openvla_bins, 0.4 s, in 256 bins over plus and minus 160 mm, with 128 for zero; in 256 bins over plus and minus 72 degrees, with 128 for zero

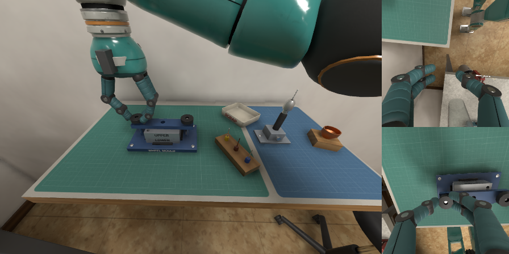R -125 -29 291, -1 78 63, 100 3 -1, 20, tips 0 -20 145, 12 14 146, -12 19 146. L -338 16 148, 0 76 65, 2 65 -76, 38, tips 0 28 145, 12 -27 147, -12 -27 147. Base. Head 0 40. Camera 239, 0 -76 -65

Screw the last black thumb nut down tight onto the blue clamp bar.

125 127 128 128 129 130 9 128 128 128 128 128 128 128 128 128 128 128 128 128 128 128 77 128 128 128 128 128 128 128 128 128 128 128 128 128 128
